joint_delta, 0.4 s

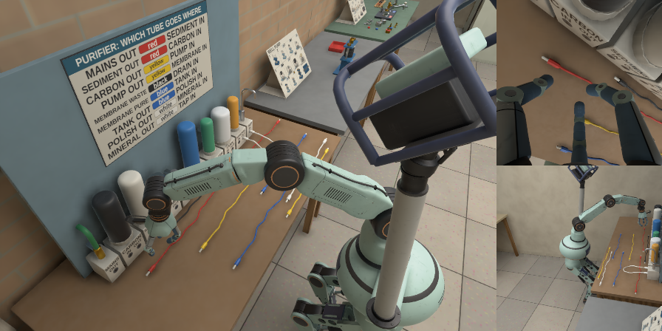R joints -33 46 56 -11 61 122, 567 354 894, 16 2 -99, 8 -100 -1, 47, tips 0 -52 146, 18 11 147, -18 11 146. Torso joints 204. Base. Camera 30 704 1766, 37 -63 -68, -86 -51 0

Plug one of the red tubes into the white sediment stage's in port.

R482578421499502557499i500500500m500500500 B500500500
